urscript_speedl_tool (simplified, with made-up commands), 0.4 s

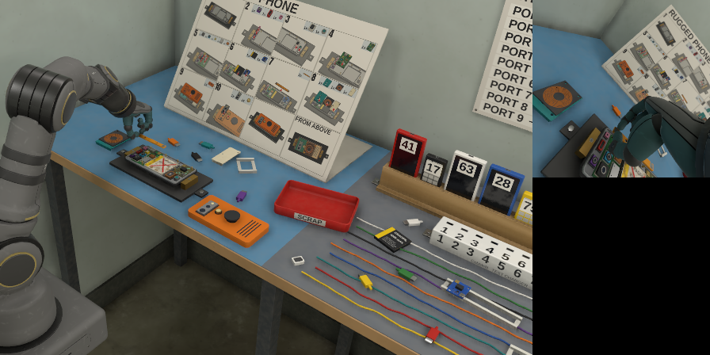R -245 736 1223, 4 100 6, 59 -7 81, 0, tips 14 29 91, 15 46 92, 5 38 53. Base. Camera 804, 4 56 83, 100 -7 0

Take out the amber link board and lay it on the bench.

speedl(in_tool([0.201, -0.080, -0.004, 0.00, 0.00, 0.00]), a=5)
rq_move(254)
set_thumb([0.000, 0.000, 0.000])
set_index([0.000, 0.000, 0.000])
set_middle([0.000, 0.000, 0.000])
set_base([0.000, 0.000, 0.000])
